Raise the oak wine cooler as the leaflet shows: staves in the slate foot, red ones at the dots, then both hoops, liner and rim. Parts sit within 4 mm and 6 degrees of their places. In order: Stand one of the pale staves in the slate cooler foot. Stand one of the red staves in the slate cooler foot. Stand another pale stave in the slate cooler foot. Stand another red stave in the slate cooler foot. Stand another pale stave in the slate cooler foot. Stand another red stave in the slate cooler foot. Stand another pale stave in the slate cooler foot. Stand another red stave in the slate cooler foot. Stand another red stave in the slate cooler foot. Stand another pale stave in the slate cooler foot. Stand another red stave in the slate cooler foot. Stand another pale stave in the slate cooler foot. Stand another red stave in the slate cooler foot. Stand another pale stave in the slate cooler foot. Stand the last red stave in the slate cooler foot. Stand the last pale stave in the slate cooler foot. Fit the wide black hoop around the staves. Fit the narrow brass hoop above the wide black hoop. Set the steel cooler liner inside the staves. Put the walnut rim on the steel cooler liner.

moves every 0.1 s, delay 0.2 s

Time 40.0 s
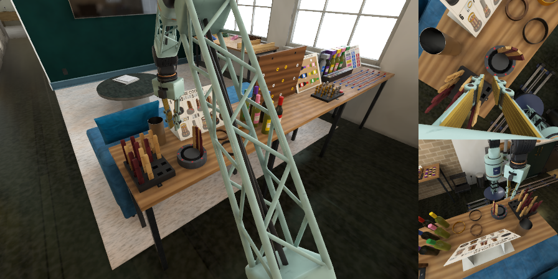C537 R449643470501600500586499449026e486497377

R461507495500517501500
R469515496501509502500
R481526497500503502500
R492534499
R498532500
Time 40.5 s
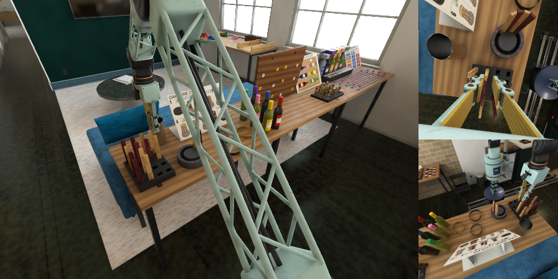C537 R425646467501600500560499420026e472503377

R500524500
R501511500501500501500
R501504500
hold
hold
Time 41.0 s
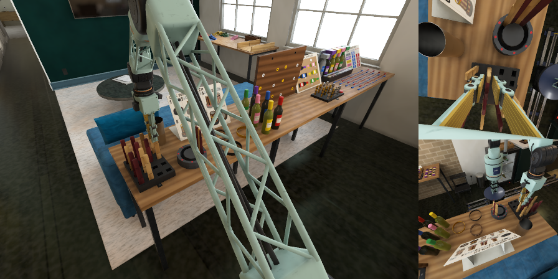C537 R423659467500600500559500419026e470509381

R500499500500500500474
hold
R500500500
hold
hold
